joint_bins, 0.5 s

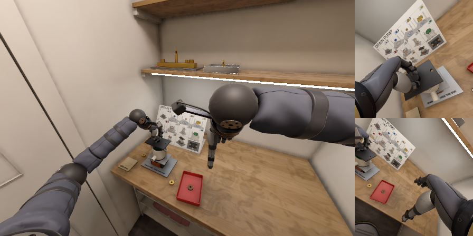R joints 116 15 -84 111 81 -96 95, 440 35 382, 0 0 -100, 100 0 0, 96, tips 15 -12 123, 21 106 124, 4 106 125, -13 107 122, -28 104 102. L joints 46 51 -28 96 52 -81 18, 606 353 208, 0 0 -100, -100 7 0, 18, tips 15 -30 124, 24 -63 126, 6 -63 125, -10 -43 56, -22 -42 51. Torso joints 774. Base. Camera 135 35 653, 81 33 -48, 38 -93 0

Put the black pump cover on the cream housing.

128 128 128 128 128 128 128 255 128 128 128 128 128 128 128 128 128 128 128 128 128 128 128 118 129 127 130 122 138 129 9 128 128 128 128 128 128 128 128 128 128 128 128 128 128 128 128 128 128 128
